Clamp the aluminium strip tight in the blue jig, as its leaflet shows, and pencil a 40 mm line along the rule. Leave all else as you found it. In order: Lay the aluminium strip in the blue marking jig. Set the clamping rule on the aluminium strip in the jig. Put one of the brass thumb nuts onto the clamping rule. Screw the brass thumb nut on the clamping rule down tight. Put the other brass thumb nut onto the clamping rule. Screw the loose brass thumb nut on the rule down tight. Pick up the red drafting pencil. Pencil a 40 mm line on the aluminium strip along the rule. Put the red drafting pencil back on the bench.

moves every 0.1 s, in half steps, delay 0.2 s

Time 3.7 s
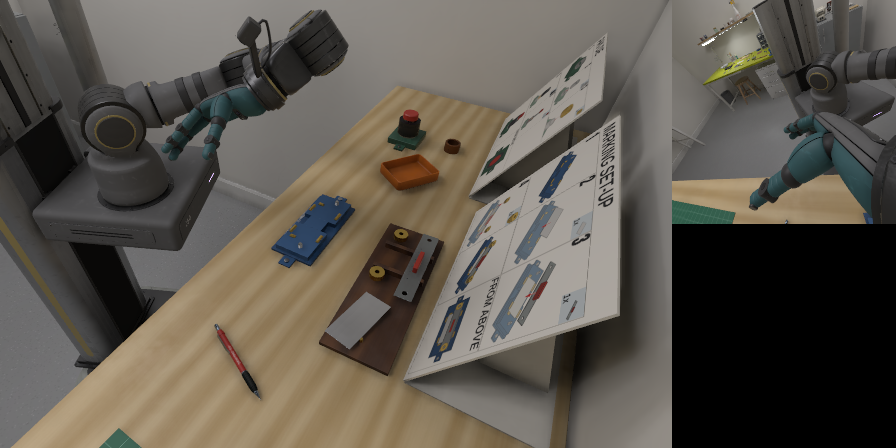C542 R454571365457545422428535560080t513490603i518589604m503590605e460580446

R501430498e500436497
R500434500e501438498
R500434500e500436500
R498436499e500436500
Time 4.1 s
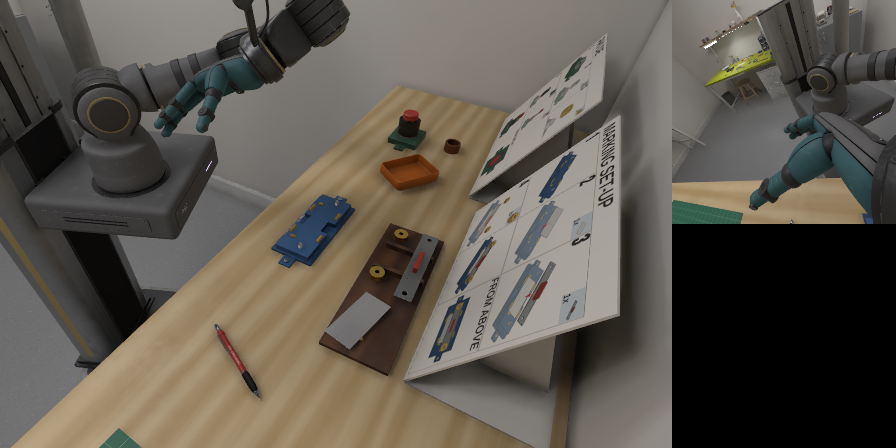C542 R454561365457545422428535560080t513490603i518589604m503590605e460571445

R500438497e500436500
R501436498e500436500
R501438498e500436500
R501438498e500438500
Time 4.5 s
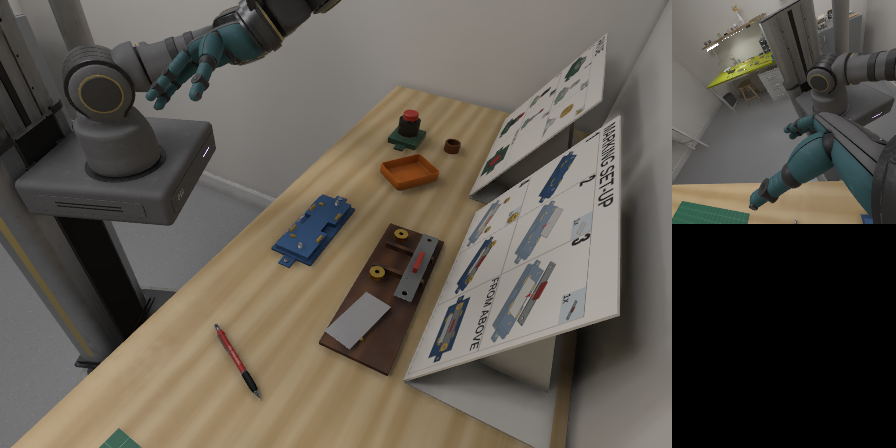C542 R454552365457545422428535560080t513490603i518589604m503590605e460561445

R500438500e500438500
R498442499e500442500
R498452499e500448503
R500468497e500462503
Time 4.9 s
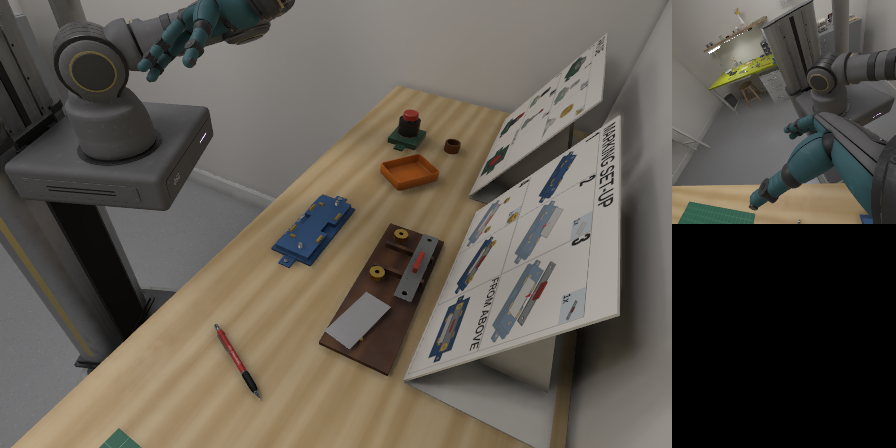C542 R454543365457545422428535560080t513490603i518589604m503590605e460552445

R501482498
hold
hold
hold
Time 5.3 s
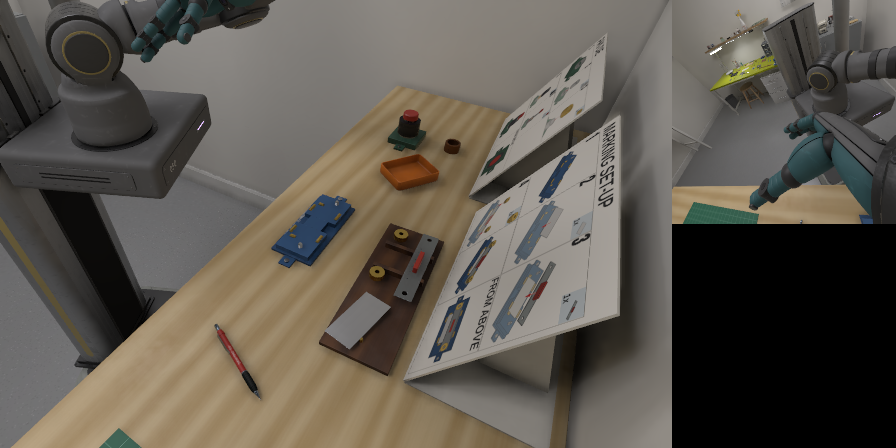C542 R454538365457545422428535560080t513490603i518589604m503590605e460545446

hold
R498500496502500501500
R499508486507496501500
R499520467517490504500
R497538445530482507500
R496558421545472509500
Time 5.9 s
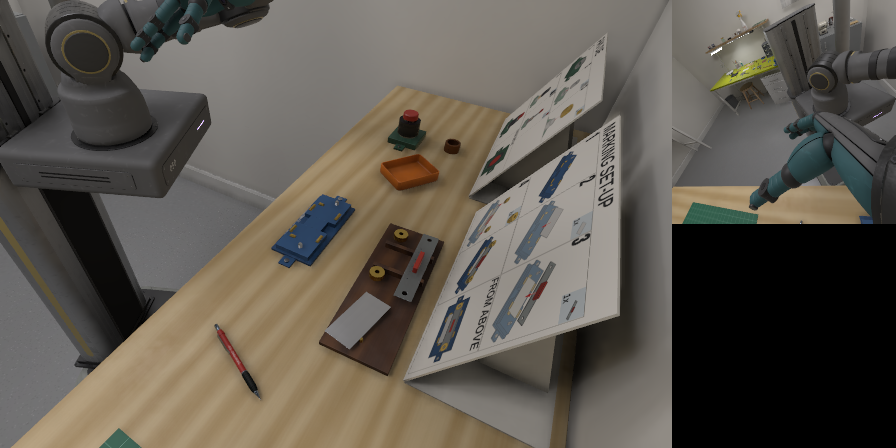C542 R454538364457546422427534560080t513490603i518589604m503590605e460545446

R494584401559462510500e507464445
R497608388574450508500e504454433
R501632383586438504500e499448423
R510654388593426498500e494444414
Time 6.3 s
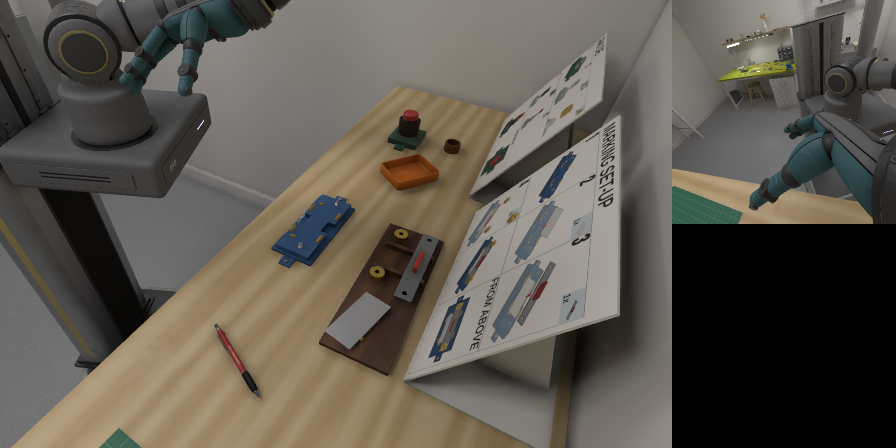C542 R453547353465561429418517555080t513490603i518589604m503590605e461542440

R523668401598412489500e487440410
R543674418598400480500e476434407
R569668440594386469500e466430406
R599650463586376457500e454426409
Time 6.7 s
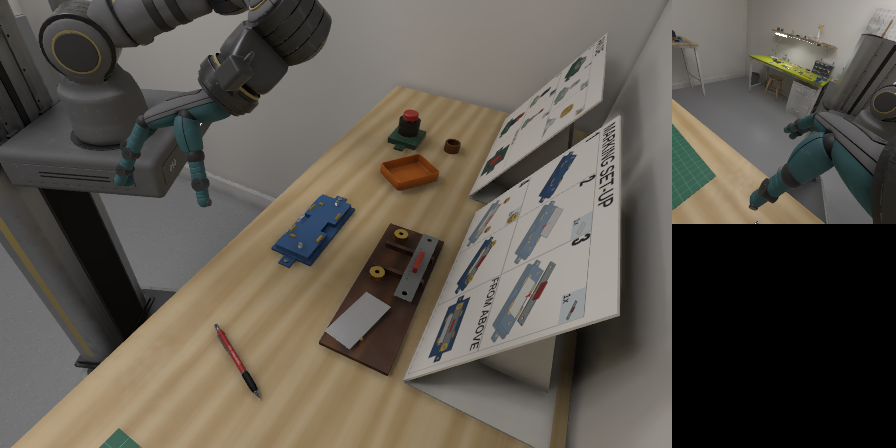C542 R456574336490592462402497519080t513490603i518589604m503590605e460532425

R628618485571368447500e444426414
R646580500555358444500e437426423
R648546510537346450500e432432435
R636520518518336463500e436440446
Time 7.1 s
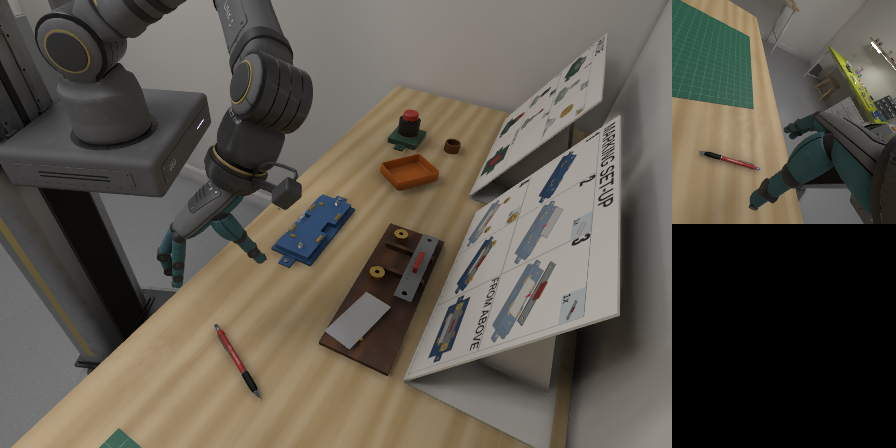C542 R470594333518598502407518467080t513490603i518589604m503590605e456525414

R621504521499330476500e441450458
R608490523482332485500e446456468
R602478525469340490500e450462476
R596466526460352492500e453466481
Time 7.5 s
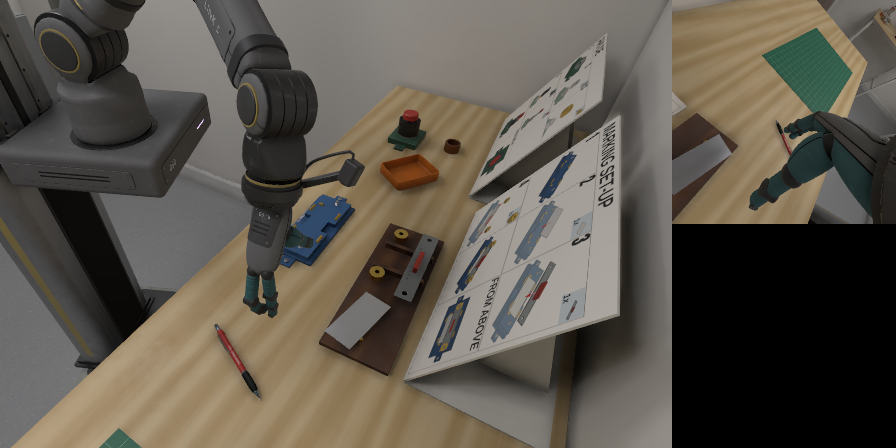C542 R491598336518593533473537411080t513490603i518589604m503590605e445515404

R590456526455366494500e459470487
R583448525454384493500e464474490
R573448522457402492500e470478493
R560452519463424495500e474482494
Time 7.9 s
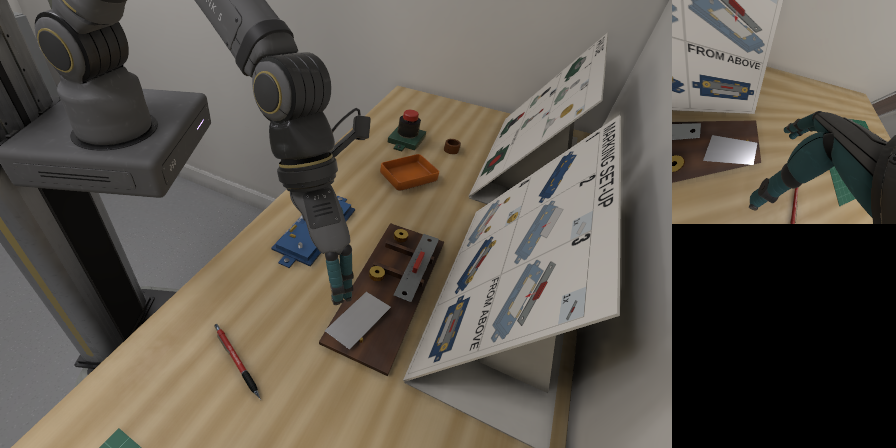C542 R504593339501598520542518411080t513490603i518589604m503590605e439510401

R547460516470444496500e480488496
R531472510480464496500e487492497
hold
hold
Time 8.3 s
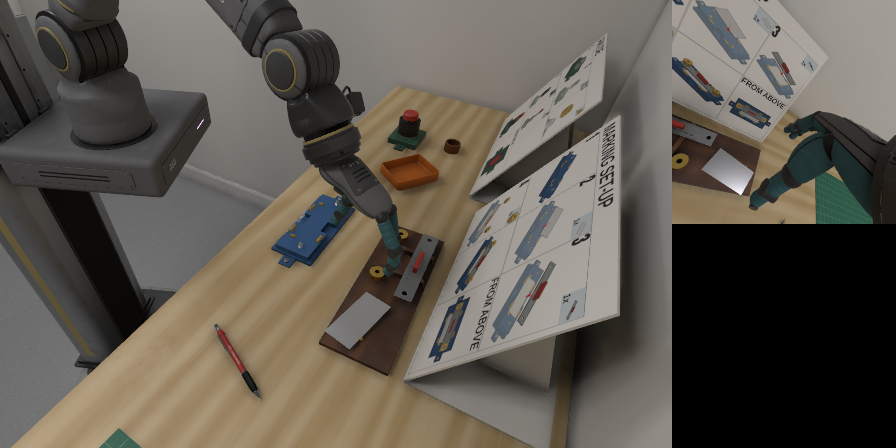C542 R512587341499600504569503427080t513490603i518589604m503590605e436508401

R503498500498496499500
hold
hold
hold
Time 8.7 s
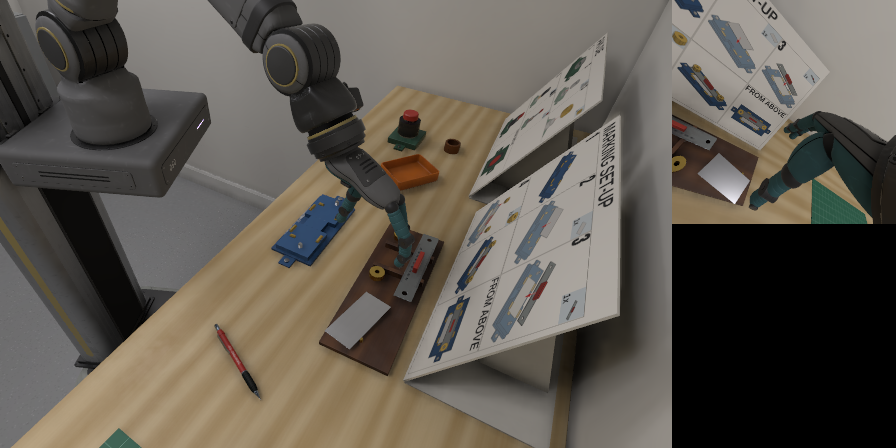C542 R513586341500600500573500432080t513490603i518589604m503590605e435508401

R500526500t500503501i500497501m500497500
R500554500t500509501i500491501m500491500
R500592500t500512501i500489501m500488500
R502616501t500512500i500488500m500488500
R502632501t500511500i500489500m500488500
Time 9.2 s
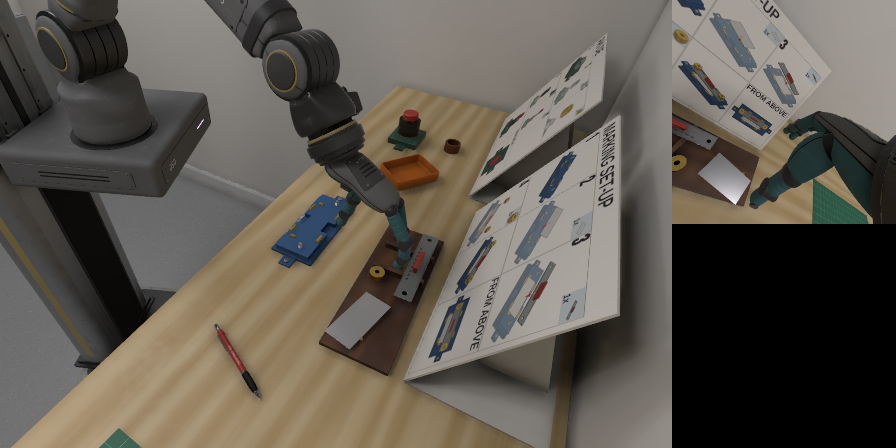C542 R513588341500600500573500432080t513492604i518586605m503587605e435508400

R499634502t500511500i500489500m500488500
R499618502t500511500i500493500m500495500
R499592502t500502500i500499500
R499560502t500502500i500498500m500499500
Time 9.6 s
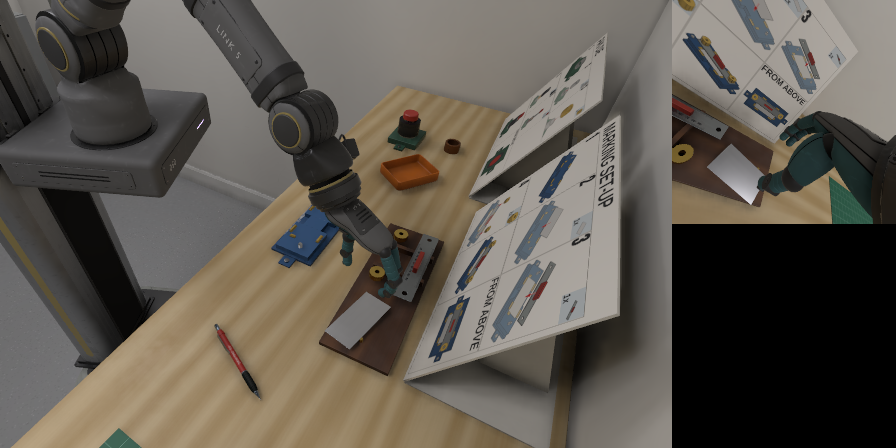C542 R513608342500600500573500432048t513508605i518569606m504570605e443517396

R500532500499500502500t501515498i500489499m500493499
Rt500501500i500498500m500498500
Rt500508499i500495499m500496499
Rt499493500i500505500m500501500
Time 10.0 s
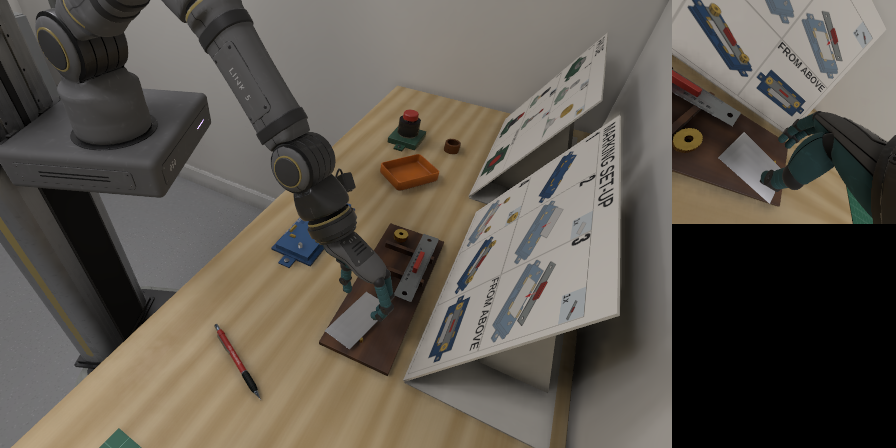C542 R513618342500600500573500432035t513517604i518563605m504566605e446521395

Rm500501500
R500500500498500499500
R497504503494500492500t500496500i500503500m500502500
R496510505487500484500
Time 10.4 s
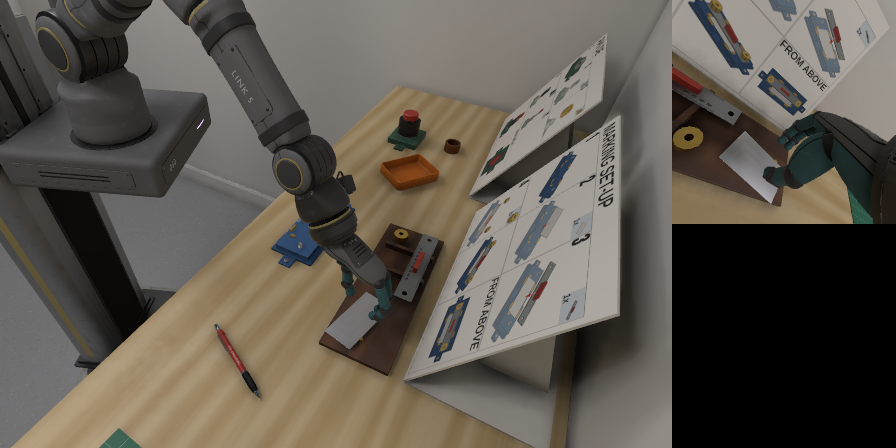C542 R513618342499600500573500432038t513515604i518565605m504566605e446521396

R494516508479502475500i500501500
R494520510473502470500
R491520511470500467500
R491520511470500470500
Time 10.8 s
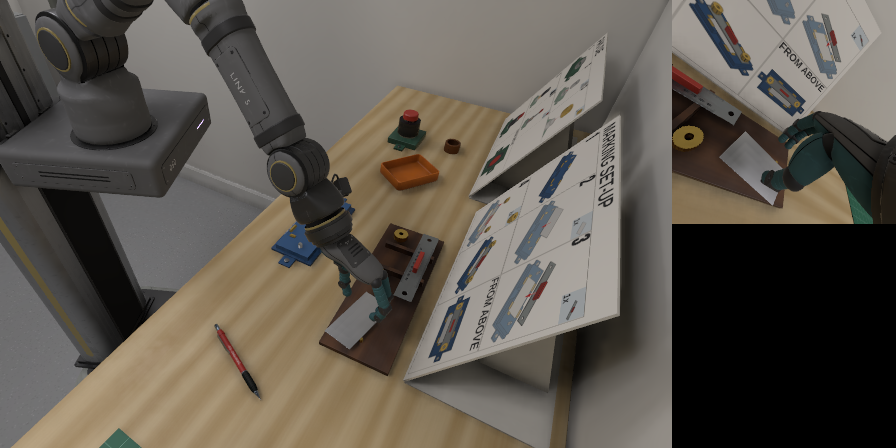C542 R513620342507600493573490432044t512511604i518568605m503568605e448521399

R492520506477500475500
R493522505483500483500
R496526502
R500528500494500495500
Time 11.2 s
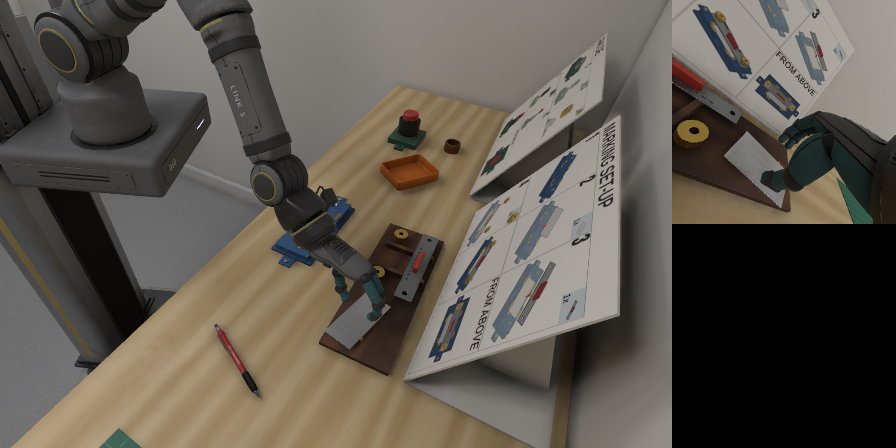C542 R513622343521596481570472434044t512511604i518568605m503568605e451523403

R505522494
R511514491
R514506486
R516502484
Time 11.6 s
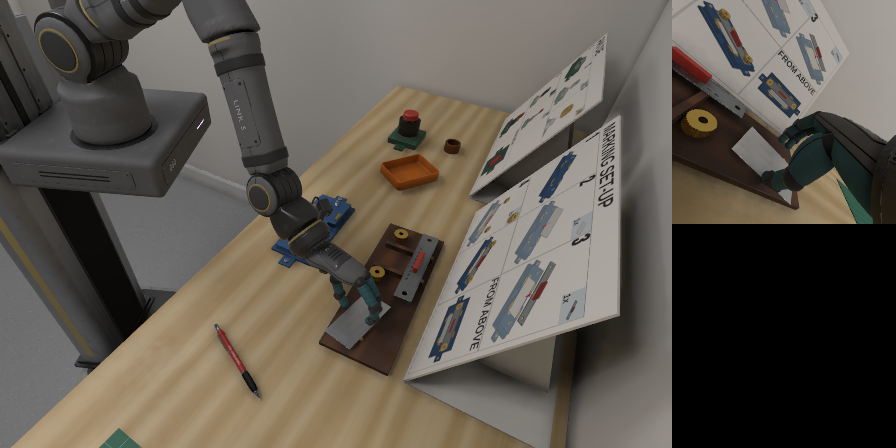C542 R512626343525594477569466436044t512511604i518568605m503568605e454527404

R520502483
R517500483
R511496491503500503500
R500490500506500505500t500500501
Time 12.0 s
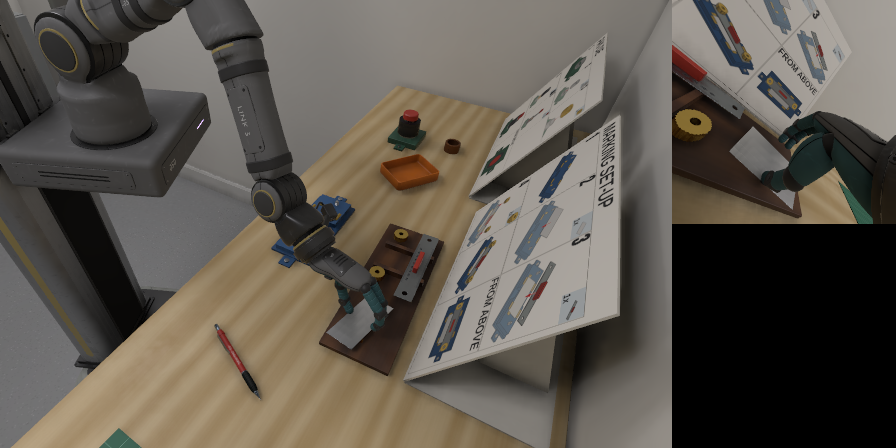C542 R514627341525594476569466436044t512511604i518568605m503568605e455528403

R497486503512500513500
R500480500520500520500
R505478497527500528500
R508476494530500533500
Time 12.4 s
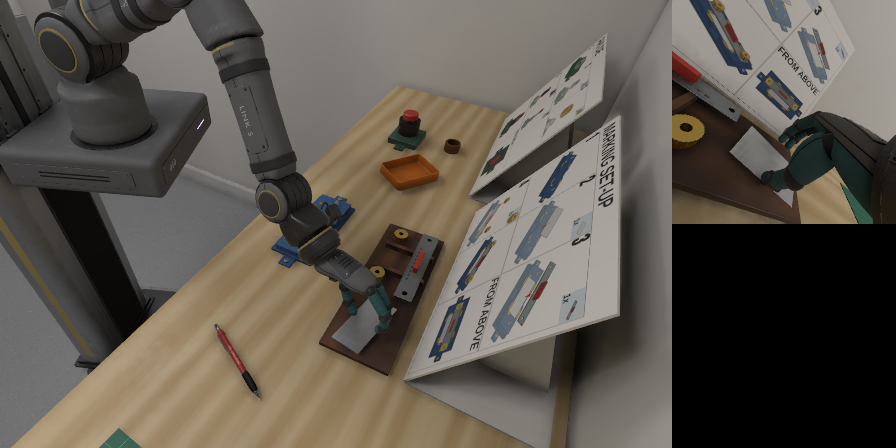C542 R515626340523595479569469435044t512511605i518568605m503568605e454528402

R506476492530500533500
R504478493525500529500
R501484496517500520500
hold
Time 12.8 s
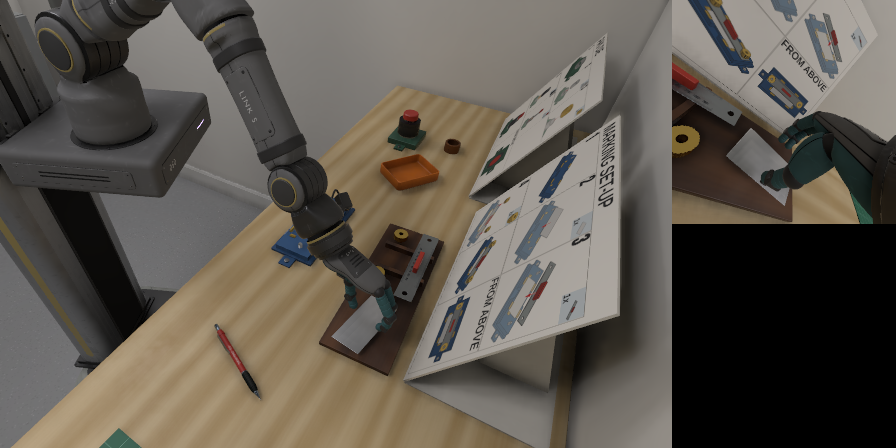C542 R516623340508599492572489432044t512511605i518568605m503568605e450525397

hold
hold
hold
hold
